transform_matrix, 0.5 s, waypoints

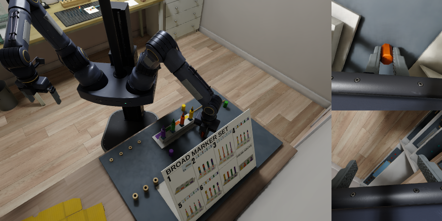R 390 -200 1077, 0 0 -100, 0 100 0, 110. L 365 521 882, 0 0 -100, 40 91 0, 20. Base. Camera 905 366 1726, -62 -4 -78, -9 100 2
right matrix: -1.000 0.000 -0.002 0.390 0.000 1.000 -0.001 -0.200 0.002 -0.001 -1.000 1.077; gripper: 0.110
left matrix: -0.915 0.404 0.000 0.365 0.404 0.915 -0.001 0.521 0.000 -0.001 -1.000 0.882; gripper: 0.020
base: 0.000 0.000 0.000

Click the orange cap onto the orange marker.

right matrix: -1.000 0.000 -0.001 0.390 0.000 1.000 -0.001 -0.200 0.001 -0.001 -1.000 1.077
left matrix: -0.952 0.305 0.001 0.355 0.305 0.952 0.002 0.483 -0.001 0.002 -1.000 0.991; gripper: 0.000
